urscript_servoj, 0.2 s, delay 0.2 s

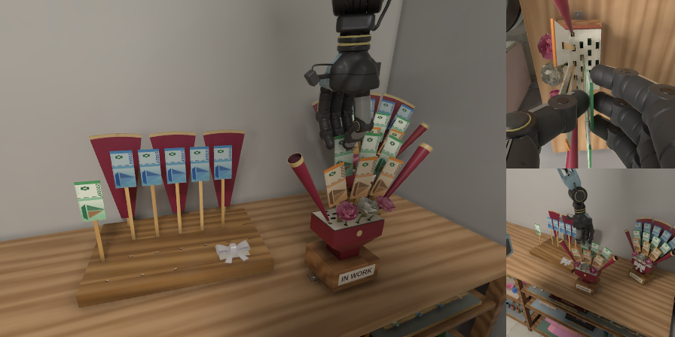R joints 2 44 -23 118 34 17 -40, 604 -234 359, 6 -13 -99, 98 -17 8, 0, tips 0 -13 176, 30 8 178, 0 11 178, -30 9 178. Torso joints 822. Base. Camera 188 232 490, 82 -47 -33, -49 -87 3
servoj([0.0275, 0.7625, -0.3993, 2.0667, 0.5890, 0.2982, -0.6894])
rq_move(254)
set_thumb([0.000, -0.013, 0.176])
set_index([0.030, 0.008, 0.178])
set_middle([0.000, 0.011, 0.178])
set_ring([-0.030, 0.009, 0.178])
set_torso([0.822])
set_base([0.000, 0.000, 0.0000])

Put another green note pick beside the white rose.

servoj([-0.0778, 0.6975, -0.4831, 2.0735, 0.5446, 0.3788, -0.6122])
rq_move(222)
set_thumb([0.000, -0.023, 0.176])
set_index([0.030, 0.019, 0.178])
set_middle([0.000, 0.020, 0.178])
set_ring([-0.030, 0.019, 0.178])
set_base([0.000, 0.000, 0.0001])
